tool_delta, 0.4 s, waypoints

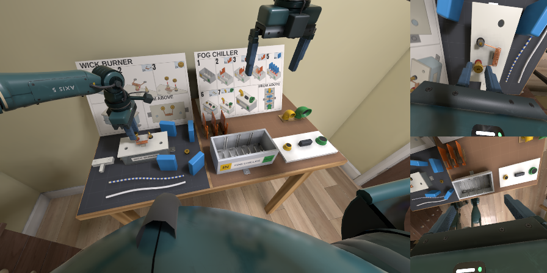R 166 181 395, 0 100 -1, 98 0 21, 110. L -259 424 400, 0 100 0, 8 0 -100, 30. Base. Camera 526, 0 74 67, 100 0 0

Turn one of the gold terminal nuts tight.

R500500500500501500500 L500499499500500507479 B500500500
